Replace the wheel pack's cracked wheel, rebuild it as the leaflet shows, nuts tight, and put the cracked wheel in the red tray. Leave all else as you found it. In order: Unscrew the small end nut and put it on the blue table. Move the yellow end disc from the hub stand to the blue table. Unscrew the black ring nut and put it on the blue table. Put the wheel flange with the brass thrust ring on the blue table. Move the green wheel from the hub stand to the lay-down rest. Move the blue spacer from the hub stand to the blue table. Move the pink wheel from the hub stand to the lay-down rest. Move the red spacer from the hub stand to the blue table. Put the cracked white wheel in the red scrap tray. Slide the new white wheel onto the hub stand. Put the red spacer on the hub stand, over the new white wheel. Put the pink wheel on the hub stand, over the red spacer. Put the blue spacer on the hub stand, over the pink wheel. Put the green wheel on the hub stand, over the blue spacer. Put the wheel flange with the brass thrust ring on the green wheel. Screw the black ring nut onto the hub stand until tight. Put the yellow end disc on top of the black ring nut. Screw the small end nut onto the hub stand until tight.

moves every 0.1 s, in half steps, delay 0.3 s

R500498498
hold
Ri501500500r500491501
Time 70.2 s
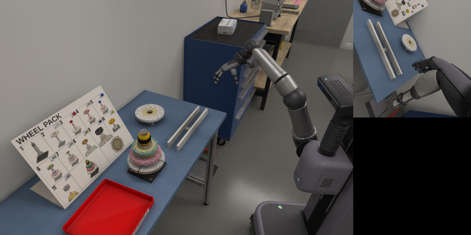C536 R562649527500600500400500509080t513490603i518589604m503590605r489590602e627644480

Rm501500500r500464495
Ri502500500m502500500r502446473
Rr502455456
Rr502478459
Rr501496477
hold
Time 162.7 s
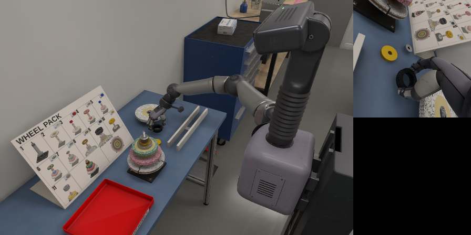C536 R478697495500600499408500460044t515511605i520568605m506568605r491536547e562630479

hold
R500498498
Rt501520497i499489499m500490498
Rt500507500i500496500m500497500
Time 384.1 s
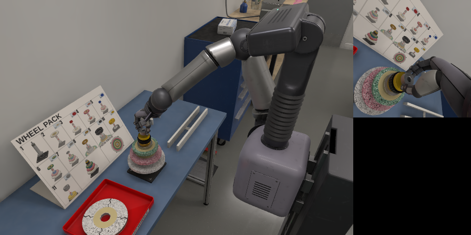C536 R471652436500600500445500583022t513522604i520557605m506556605r492536547e546568424

R500500498500618500500
R500500498500576500500
hold
hold
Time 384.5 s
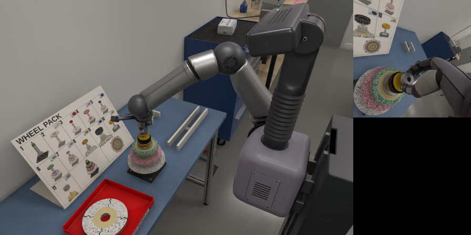C536 R471652435500600500523500597022t513522604i520557605m506556605r492536547e532576416

hold
R500500500500498500500t504521493i498489497m499491497
R500500500500492500500t502510498i499495499m500496499
R500500500500472500500t500499500i500501500m500501500e513486509
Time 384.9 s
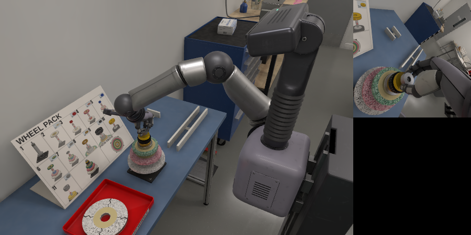C536 R471652435500600500545500589022t513522604i520557605m506556605r492536547e530578415

R500500500500450500500t500498500i500502500m500502500
R500500500500416500500t499497500i500503500m500503500
R500500500500388500500t499497500i500504500m500504500e566454535
R502498498500370500500t499494500i500505500m500506500r500499503
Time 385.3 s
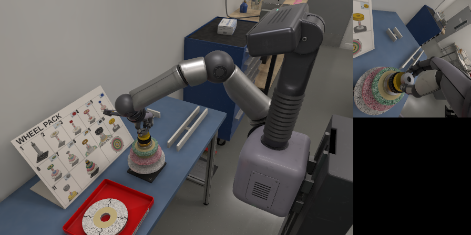C536 R471652435500600500536500593025t514520605i520558605m505557605r492536547e532576416

R502498498500364500500r500498505e581466573
R502498498500362500500t500497500m500503500r500498505
R502498496500362500500r500499505e573504615
R502498496500368500500t500501500r500500504
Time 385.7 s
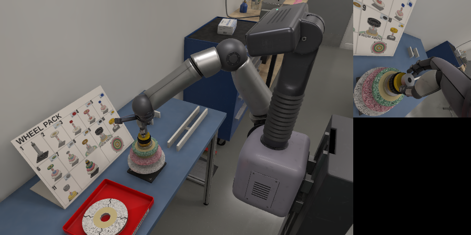C536 R470652436500600500467500594034t513515605i520563605m505562605r492535548e545568424

R502500498498376500500e555562651
R500500500498384500500e546596656
R498500502498390502500
R498500504500392502500
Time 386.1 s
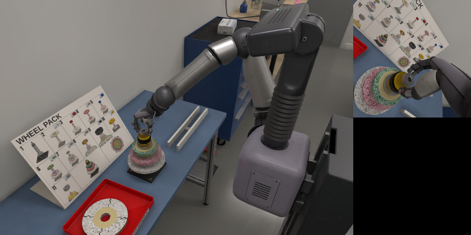C536 R471652435501600500407501537037t513514605i520564605m505564605r492534554e557572447

R498498502500390500500
R500498500500388500500
R500500500500380500500
R500500498498370500500
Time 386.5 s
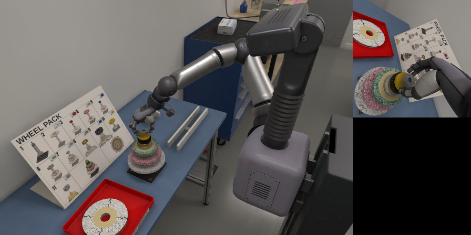C536 R471652435500600501405500468037t513514605i520564605m505564605r492534555e560593468

R500500496498364500500e409562482
R500500496498360500500
R500500496500360500500
R500498496500362500500
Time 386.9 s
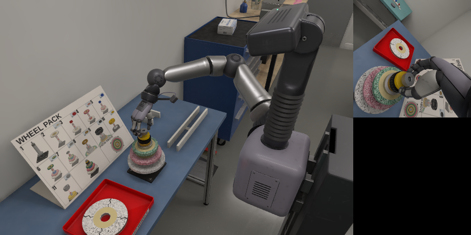C536 R471652436501600501453501412037t513515605i520564605m505564605r492534555e549607470

R501498494500396500500
R502498496500444500500
hold
hold
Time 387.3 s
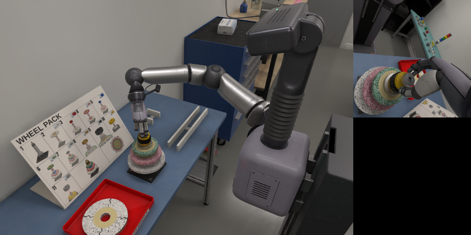C536 R470652436500600499536499407037t513515605i520564605m505564605r492534555e531611459

hold
Rt500502500i500498500m500498500
R500498496502502500500t500510500i500490500m500490500
R502498498502504500500t500504500i500498500m500498500
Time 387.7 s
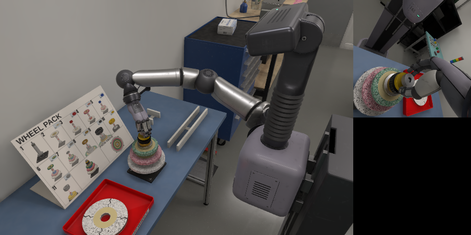C536 R471652436500600499550499413037t513515605i520564605m505564605r492534555e529611457

R502498498502506500500t501512498i499495499m500495499r500500499
R502498498500516500500t500499500i500494500m500499500r500500501
R502498496500530500500t500508498i499495499m500495499r500500499
R502498498500568502500t501515496i499492499m500492498r500500498e550498547
